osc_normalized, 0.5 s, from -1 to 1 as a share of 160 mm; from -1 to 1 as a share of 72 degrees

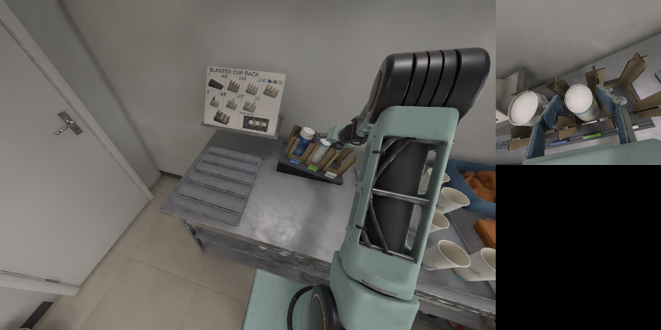R 720 -19 1051, 66 19 -73, 1 -97 -24, 83. Base. Head 17 47. Camera -3 158 1569, 65 20 -73, 29 -96 0

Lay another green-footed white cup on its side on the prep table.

[-0.005, -0.015, 0.069, 0.000, 0.000, 0.000, -0.20, 0.000, 0.000, 0.000, 0.000, 0.000]
